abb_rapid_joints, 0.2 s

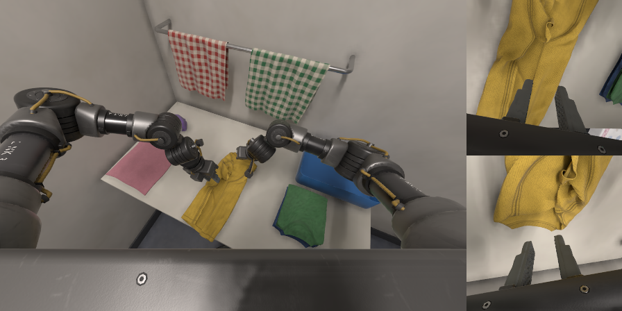R joints 54 18 -75 93 -63 -51 139, 551 -51 114, 44 20 -88, -6 98 20, 29. L joints 80 27 -108 113 -51 -17 -29, 425 81 146, 3 -35 -94, -31 -89 32, 32. Torso joints 855. Base. Head 0 56. Camera 121 0 759, 56 0 -83, 0 -100 0
T_ROB_R: MoveAbsJ [54.3,18.4,-74.6,93.4,-63.5,-51.0,139.3], vmax, fine, tool0;
T_ROB_R: g_MoveTo 29.0;
T_ROB_L: MoveAbsJ [79.5,26.6,-108.4,113.5,-50.9,-16.5,-28.5], vmax, fine, tool0;
T_ROB_L: g_MoveTo 32.0;
Set_torso [855.3];
Set_base [0.0,0.0,0.0];
Set_head [0.0,56.0];

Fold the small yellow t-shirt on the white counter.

T_ROB_R: MoveAbsJ [56.2,19.2,-76.9,93.0,-66.2,-48.1,150.4], vmax, fine, tool0;
